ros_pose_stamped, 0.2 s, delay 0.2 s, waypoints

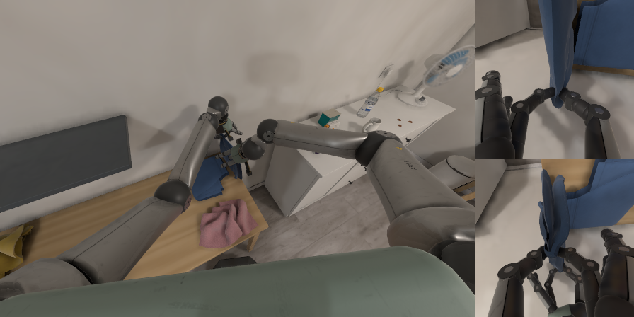R 599 -50 187, 55 20 -81, -34 94 0, 4, tips 0 -18 144, 23 78 145, 0 4 143, -23 87 141. L 727 1 191, 30 -3 -95, -31 94 -13, 1, tips 0 14 143, 23 -88 141, 0 -5 145, -23 -78 145. Base. Head -6 52. Camera 132 -10 769, 61 -6 -79, -10 -99 0
right_pose: {position: {x: 0.5991, y: -0.0502, z: 0.1866}, orientation: {x: -0.164, y: 0.937, z: 0.054, w: 0.305}}
right_gripper: {position: 0.0042}
right_thumb: {thumb_x: 0.0000, thumb_y: -0.0176, thumb_z: 0.1439}
right_index: {index_x: 0.0230, index_y: 0.0776, index_z: 0.1450}
right_middle: {middle_x: 0.0000, middle_y: 0.0042, middle_z: 0.1433}
right_ring: {ring_x: -0.0230, ring_y: 0.0868, ring_z: 0.1414}
left_pose: {position: {x: 0.7271, y: 0.0009, z: 0.1914}, orientation: {x: -0.165, y: 0.975, z: -0.042, w: 0.146}}
left_gripper: {position: 0.0013}
left_thumb: {thumb_x: 0.0000, thumb_y: 0.0143, thumb_z: 0.1431}
left_index: {index_x: 0.0230, index_y: -0.0876, index_z: 0.1409}
left_middle: {middle_x: 0.0000, middle_y: -0.0047, middle_z: 0.1446}
left_ring: {ring_x: -0.0230, ring_y: -0.0779, ring_z: 0.1450}
base: {forward: 0.0000, left: 0.0000, turn_left: 0.000}
head: {pan: -0.105, tilt: 0.908}

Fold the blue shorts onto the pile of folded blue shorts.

right_pose: {position: {x: 0.5880, y: -0.0228, z: 0.1688}, orientation: {x: -0.163, y: 0.937, z: 0.052, w: 0.305}}
right_gripper: {position: 0.0000}
right_thumb: {thumb_x: 0.0000, thumb_y: 0.0062, thumb_z: 0.1318}
right_index: {index_x: 0.0230, index_y: 0.0773, index_z: 0.1452}
right_middle: {middle_x: 0.0000, middle_y: -0.0255, middle_z: 0.1234}
right_ring: {ring_x: -0.0230, ring_y: 0.0868, ring_z: 0.1415}
left_pose: {position: {x: 0.7166, y: 0.0295, z: 0.1749}, orientation: {x: -0.165, y: 0.974, z: -0.041, w: 0.147}}
left_gripper: {position: 0.0005}
left_thumb: {thumb_x: 0.0000, thumb_y: -0.0073, thumb_z: 0.1320}
left_index: {index_x: 0.0230, index_y: -0.0882, index_z: 0.1405}
left_middle: {middle_x: 0.0000, middle_y: 0.0269, middle_z: 0.1228}
left_ring: {ring_x: -0.0230, ring_y: -0.0790, ring_z: 0.1450}
base: {forward: -0.0002, left: 0.0001, turn_left: 0.000}
head: {pan: -0.103, tilt: 0.906}
